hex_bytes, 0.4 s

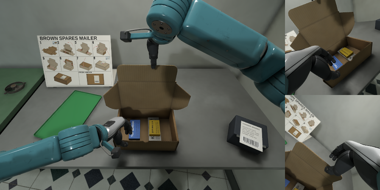R 36 246 418, 0 99 14, 2 -14 99, 33, tips 15 23 125, 21 71 125, 4 71 126. L -58 477 256, 34 94 2, -18 8 -98, 31, tips 15 -24 124, 21 -69 125, 4 -70 126. Base. Head 0 45. Camera 1379, 0 70 71, 100 0 0

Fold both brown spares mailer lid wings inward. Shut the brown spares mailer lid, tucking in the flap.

8007EB84A800800800BBA8018447FF8007CA8008007BD7FF7D880284F7FC80180CBE38017CA8008018237FE800834806800800800800800
